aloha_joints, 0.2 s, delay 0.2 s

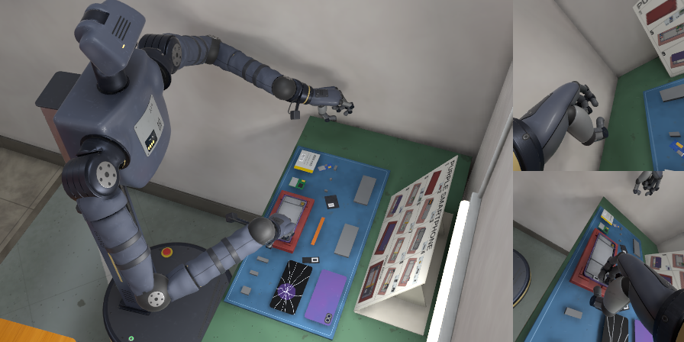R joints 28 25 -46 99 57 -69 -34, 455 -33 46, -1 0 -100, 21 98 0, 7, tips 17 31 106, 18 63 108, 7 44 74, -9 40 66, -21 39 59. L joints 6 55 -19 111 0 -52 61, 569 397 151, 43 15 -89, -86 -23 -45, 13, tips 17 -27 106, 17 -66 108, 7 -44 74, -10 -40 66, -22 -39 60. Torso joints 825. Camera 719 -955 1548, -20 60 -78, 96 26 -5
[0.108, 0.954, -0.332, 1.938, 0.006, -0.906, 1.063, 0.14, 0.017, -0.027, 0.106, 0.017, -0.066, 0.108, 0.007, -0.044, 0.074, -0.010, -0.040, 0.066, -0.022, -0.039, 0.060, 0.487, 0.432, -0.798, 1.719, 0.995, -1.209, -0.586, 0.08, 0.017, 0.031, 0.106, 0.018, 0.063, 0.108, 0.007, 0.044, 0.074, -0.009, 0.040, 0.066, -0.021, 0.039, 0.059, 0.825]

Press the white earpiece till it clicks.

[0.109, 0.954, -0.332, 1.937, 0.006, -0.906, 1.062, 0.14, 0.017, -0.028, 0.106, 0.017, -0.066, 0.108, 0.007, -0.044, 0.074, -0.010, -0.040, 0.066, -0.022, -0.039, 0.060, 0.481, 0.430, -0.802, 1.702, 0.995, -1.196, -0.600, 0.08, 0.017, 0.031, 0.106, 0.017, 0.062, 0.108, 0.006, 0.043, 0.074, -0.009, 0.040, 0.066, -0.021, 0.039, 0.059, 0.825]
